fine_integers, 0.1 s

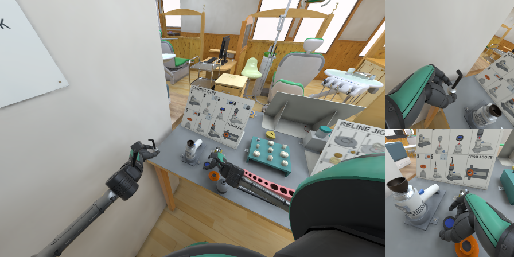R 433 -241 34, 48 44 -76, 69 -73 1, 37, tips 15 10 124, 15 80 125, 7 43 70, -10 41 60, -22 40 55. L 479 1 179, 44 -70 -57, -85 -53 -1, 9, tips 15 -30 124, 15 -65 125, 7 -45 65, -10 -42 58, -22 -41 53. Base. Head -20 40. Camera 86 -29 612, 71 -26 -65, -34 -94 0
43326,-24132,3431,-25398,-10123,-9403,3730,1474,957,12450,1519,8042,12542,655,4333,6955,-959,4070,5976,-2165,4029,5455,47882,147,17894,21358,-11900,11302,931,1463,-3050,12445,1497,-6496,12515,659,-4464,6463,-983,-4198,5780,-2150,-4078,5254,0,0,0,-3488,6986

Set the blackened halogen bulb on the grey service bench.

43987,-23349,7857,-25192,-10330,-9364,3499,1475,1192,12451,1521,8098,12543,656,4339,7321,-958,3988,6366,-2145,3917,5920,47899,143,17906,21359,-11900,11301,0,1546,-3674,12310,1601,-5878,12405,651,-4485,6415,-994,-4200,5774,-2115,-4078,5267,8,-3,1,-3485,6986
